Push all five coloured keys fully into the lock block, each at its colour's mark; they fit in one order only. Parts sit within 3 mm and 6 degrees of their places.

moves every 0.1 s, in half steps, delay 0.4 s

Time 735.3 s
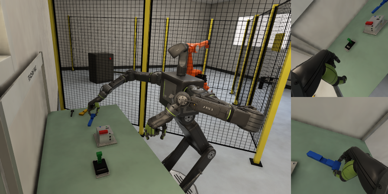C520 R408647555503597475401501489017t517523624i516565625m506545562r490542556l478542551e474585631 L516611425500600500599500511033t515487624i515420625m506456574r490460566l478461559e613577412

R515520481500488500500
R509512485500496500500
hold
hold
hold
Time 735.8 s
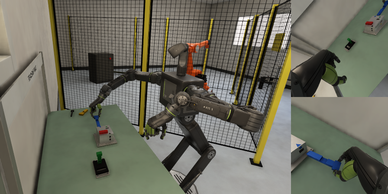C520 R414651552512597477410501456017t517523624i516565625m506545562r490542556l478542551e475585633 L516611425500600500599500511033t515487624i515420625m506456574r490460566l478461559e613577412

R504494494
R505492486
R507494481
R509496483
R509496485
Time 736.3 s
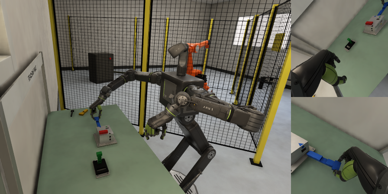C520 R414652551512597477410501456017t517523624i516565625m506545562r490542556l478542551e474585632 L516611425500600500599500511033t515487624i515420625m506456574r490460566l478461559e613577412

R509498485
R507506489t503539484r500501500
R506516496
R504522500
R504522498
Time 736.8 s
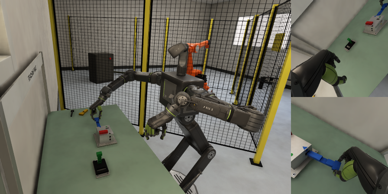C520 R416651546512597477410501456017t517523624i516565625m506545562r490542556l478542551e473585630 L516611425500600500599500511033t515487624i515420625m506456574r490460566l478461559e613577412

R504514498
hold
hold
hold
hold
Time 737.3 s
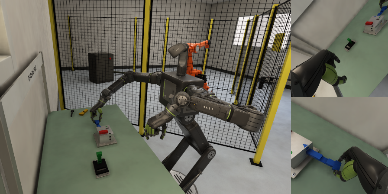C520 R416656545512597477410501456017t515523624i516565625m506545562r490543556l478542551e472588628 L516611425500600500599500511033t515487624i515420625m506456574r490460566l478461559e613577412

hold
R505498492
R509498485
R511496481
R512496479
R511496483
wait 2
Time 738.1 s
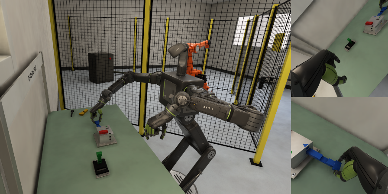C520 R416657544512597477410501456017t515523624i515565625m506545562r490543556l478542551e472588628 L516611425500600500599500511033t515487624i515420625m506456574r490460566l478461559e613577412

hold
R512498479
R520496468
R523496460t507539484i507463482
R523496456e486500475
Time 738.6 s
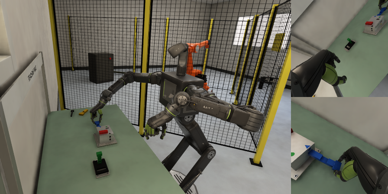C520 R417657543512597477410501456017t514523624i515565625m506545562r490543556l478542551e472588627 L516611425500600500599500511033t515487624i515420625m506456574r490460566l478461559e613577412

R523496456e486498475
R525496456
R525496454
R523496454
R523496456
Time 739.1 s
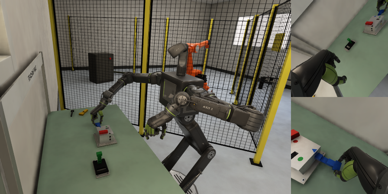C520 R420657536512597477410501456017t514524624i515566625m506545562r490543556l478542551e470589624 L516611425500600500599500511033t515487624i515420625m506456574r490460566l478461559e613577412

R523496456
R523496454
R523494456
R521494460
R516496469
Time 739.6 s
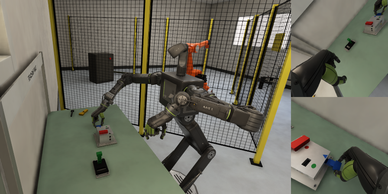C520 R424657527512597478410501456017t514523624i515565625m506545562r490543556l478542551e467590618 L516611425500600500599500511033t515487624i515420625m506456574r490460566l478461559e613577412

R512494477
R509494485
R506494494
R502494500
R502494500498498500500
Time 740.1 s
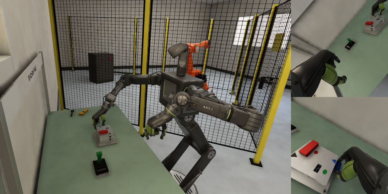C520 R427657520512597478410501456017t514523624i515565625m506545562r490543556l478542551e465592613 L516611425500600500599500511033t515487624i515420625m506456574r490460566l478461559e613577412

R502494498
hold
hold
Rt503521494i503480493
Rt499500500i500499500
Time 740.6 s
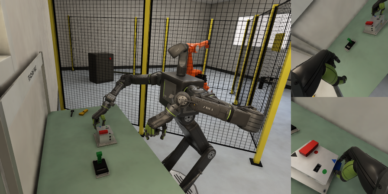C520 R427657520512597477410501456017t515523624i515565625m506545562r490543556l478542551e466592613 L516611425500600500599500511033t515487624i515420625m506456574r490460566l478461559e613577412

Rt500498500i500502500
Rt500496500i500504500
Rt501492500i500510500m500500502r500499502l500499501
Rt501484499i500519499m500499506r500498504l501497503
Rt501488500i500515500r500499503l501498505
Rt500494500m500500506r500499506
Rt500501500m500500506r500499505l500500502
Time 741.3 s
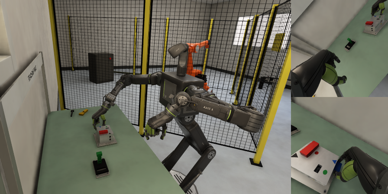C520 R428656519512597477411501455023t514519624i515569625m506545562r490543556l478542551e465592613 L516611425500600500599500511033t515487624i515420625m506456574r490460566l478461559e613577412

Rt500502500r500499505l500501503
Ri500499500m500499504r500500502
Rr500500502l500500503
R500490504
R499472510e501482508
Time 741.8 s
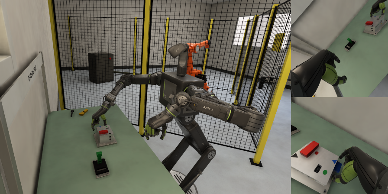C520 R427656519512597477410501455042t515508624i515585625m506544571r490540563l479539556e465592613 L516611425500600500599500511033t515487624i515420625m506456574r490460566l478461559e613577412

R495450514e501468514
R493432519l501500501e504464520
R494422521e506464522
R493422517e505464516 Le500506496
R495434512e503470510
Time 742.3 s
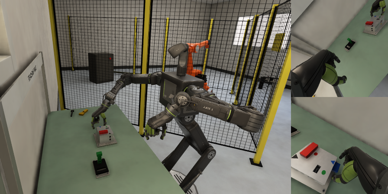C520 R427652521512597477410501455040t515509624i515584625m506543574r490540566l478539559e466590614 L516611425500600500599500511033t515487624i515420625m506456574r490460566l478461559e613577412

R499452508
R498470504
R500488502
hold
hold
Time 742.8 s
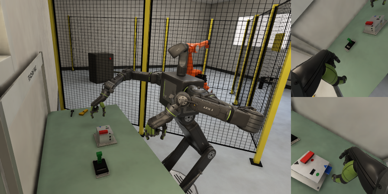C520 R425634524512597477411501455040t515509624i515584625m506543574r490540566l479539560e467581619 L516611425500600500599500511033t515487624i515420625m506456574r490460566l478461559e613578412

hold
R510492523502498502500
R520484547504496504500
R529474570506496504500
R537470587508494505500
R542468599510492505500
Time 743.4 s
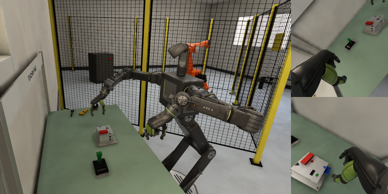C520 R425631525512597477411501455040t515509624i515584625m506543574r490540566l479539560e467579619 L516611425500600500599500511033t515487624i515420625m506456574r490460566l478461559e613578412

R544466603510492505500
R546464605510492505500
R546464605512492505500
R546464605512490505500
R544466605510490505500
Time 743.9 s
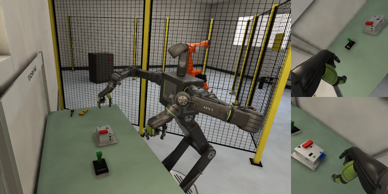C520 R434624547508599485413500450040t515509624i515584625m506543574r490540566l479539560e477577636 L516611425500600500599500511033t515487624i515420625m506456574r490460566l478461559e613578412

R541468597510492505500
R539472585510494505500
R529478564508494503500
R517484543504496502500
R508492521
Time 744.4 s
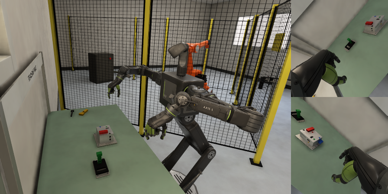C520 R447615576503600495417500444040t515509624i515584625m506543574r490540566l479539560e501578656 L516611425500600500599500511033t515487624i515420625m506456574r490460566l478461559e613578412

hold
hold
hold
hold
hold
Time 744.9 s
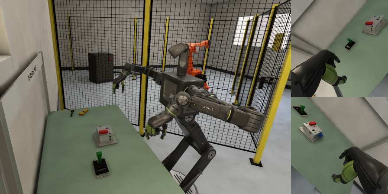C520 R452611588500600499420500441040t515509624i515584625m506543574r490540566l479539560e516580662 L516611425500600500599500511033t515487624i515420625m506456574r490460566l478461559e613578412

R500500498
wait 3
B501498498
B502491490
B505480478
R494502506500500500500 B507470467
